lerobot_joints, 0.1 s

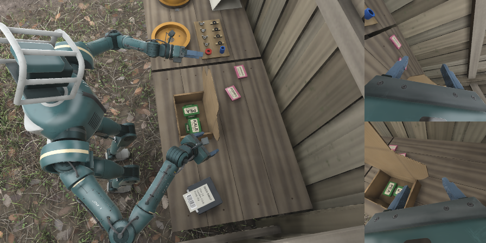R joints 80 59 -74 110 67 -53 -153, 568 -197 185, 67 36 -65, 48 -88 1, 84. L joints 39 46 -34 117 14 -51 -77, 601 214 226, 97 -19 -16, 3 -55 84, 84. Torso joints 363. Base. Camera 406 -508 1171, 7 39 -92, 99 -16 0
{"right_j1.pos": 80.1, "right_j2.pos": 59.5, "right_j3.pos": -73.8, "right_j4.pos": 110.2, "right_j5.pos": 67.4, "right_j6.pos": -53.2, "right_j7.pos": -153.3, "right_grip.pos": 76, "left_j1.pos": 39.2, "left_j2.pos": 46.1, "left_j3.pos": -33.5, "left_j4.pos": 117.2, "left_j5.pos": 14.5, "left_j6.pos": -50.7, "left_j7.pos": -77.5, "left_grip.pos": 76, "t1.pos": 363.4, "forward.pos": 0.0, "left.pos": 0.0, "turn_left.pos": 0.0}

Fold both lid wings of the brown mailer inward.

{"right_j1.pos": 80.1, "right_j2.pos": 59.4, "right_j3.pos": -73.8, "right_j4.pos": 110.2, "right_j5.pos": 67.4, "right_j6.pos": -53.1, "right_j7.pos": -153.3, "right_grip.pos": 76, "left_j1.pos": 54.4, "left_j2.pos": 50.9, "left_j3.pos": -43.9, "left_j4.pos": 114.9, "left_j5.pos": 35.0, "left_j6.pos": -51.0, "left_j7.pos": -100.5, "left_grip.pos": 76, "t1.pos": 363.5, "forward.pos": 0.0, "left.pos": 0.2, "turn_left.pos": 0.0}
